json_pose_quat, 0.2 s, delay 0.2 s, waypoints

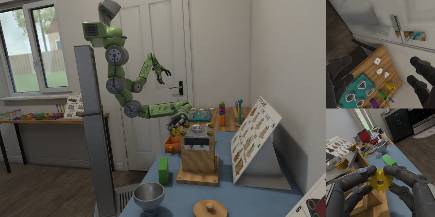R 308 -518 146, -48 -85 -23, -73 53 -43, 10, tips 19 -14 144, 18 12 144, -18 21 146, -18 -22 146. L 513 430 328, 52 27 -81, 72 38 59, 98, tips 19 57 147, 18 -57 147, -18 -57 147, -18 57 147. Base. Camera 49 -1425 466, 21 95 -21, 97 -24 -8
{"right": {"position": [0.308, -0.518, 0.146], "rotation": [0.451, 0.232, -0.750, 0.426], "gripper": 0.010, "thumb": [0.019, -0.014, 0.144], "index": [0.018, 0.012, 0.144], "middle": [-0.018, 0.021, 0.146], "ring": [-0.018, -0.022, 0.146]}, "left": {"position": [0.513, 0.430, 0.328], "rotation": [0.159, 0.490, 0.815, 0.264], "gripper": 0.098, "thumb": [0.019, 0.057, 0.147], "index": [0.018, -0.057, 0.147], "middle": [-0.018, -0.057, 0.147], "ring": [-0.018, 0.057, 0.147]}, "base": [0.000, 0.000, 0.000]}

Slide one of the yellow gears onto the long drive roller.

{"right": {"position": [0.381, -0.519, 0.145], "rotation": [0.576, 0.347, -0.644, 0.366], "gripper": 0.000, "thumb": [0.019, -0.011, 0.143], "index": [0.018, 0.007, 0.142], "middle": [-0.018, 0.006, 0.141], "ring": [-0.018, -0.006, 0.140]}, "left": {"rotation": [0.159, 0.490, 0.816, 0.262]}}
